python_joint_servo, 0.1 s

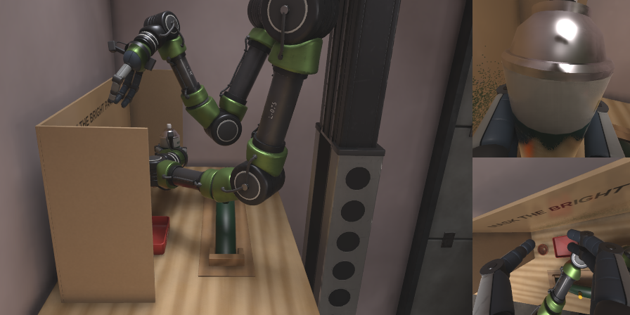R joints -20 18 137 -141 99 -44, 495 13 389, 43 25 -87, -7 -95 -31, 50, tips 0 -34 145, 12 33 146, -12 33 147. L joints -35 5 80 88 -80 -2, 403 -251 165, 25 -97 -6, -97 -25 0, 2, tips 0 11 142, 12 -8 143, -12 -7 142. Torso joints 732. Base. Camera 235 1016 609, -5 -94 -35, -100 4 4
right.servo_j([-0.344, 0.308, 2.392, -2.456, 1.725, -0.772])
right.gripper.move(0.050)
right.move_thumb(0.000, -0.034, 0.145)
right.move_index(0.012, 0.033, 0.146)
right.move_middle(-0.012, 0.033, 0.147)
left.servo_j([-0.619, 0.091, 1.397, 1.542, -1.394, -0.039])
left.gripper.move(0.002)
left.move_thumb(0.000, 0.011, 0.142)
left.move_index(0.012, -0.008, 0.143)
left.move_middle(-0.012, -0.007, 0.142)
torso.move(0.732)
base.move(0.000, 0.000, 0.000)

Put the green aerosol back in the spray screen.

right.servo_j([-0.345, 0.307, 2.392, -2.457, 1.725, -0.774])
left.servo_j([-0.635, 0.117, 1.273, 1.556, -1.376, -0.133])
left.gripper.move(0.000)
left.move_thumb(0.000, -0.005, 0.134)
left.move_index(0.012, -0.001, 0.140)
left.move_middle(-0.012, -0.001, 0.140)
